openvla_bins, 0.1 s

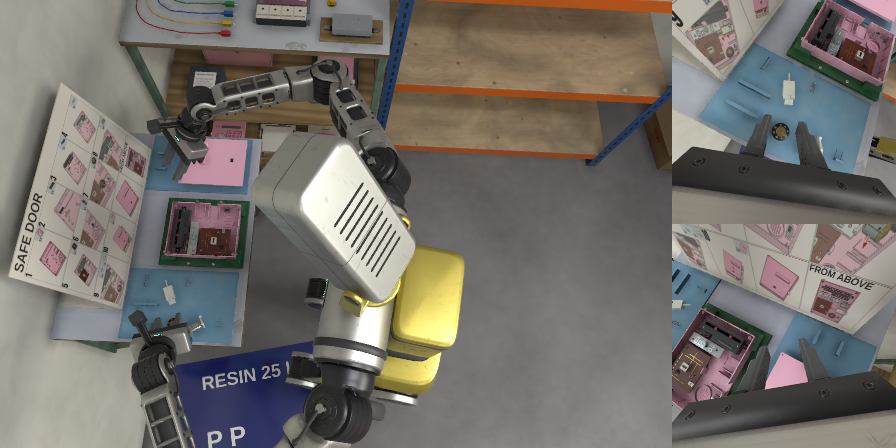R -397 -136 1244, -50 60 62, -59 -76 26, 41. L -375 218 1146, -17 -29 94, 97 -21 11, 35. Base. Camera 1204, 3 -35 -94

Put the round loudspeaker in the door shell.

128 128 128 128 128 128 95 128 130 132 128 129 130 62 128 128 128
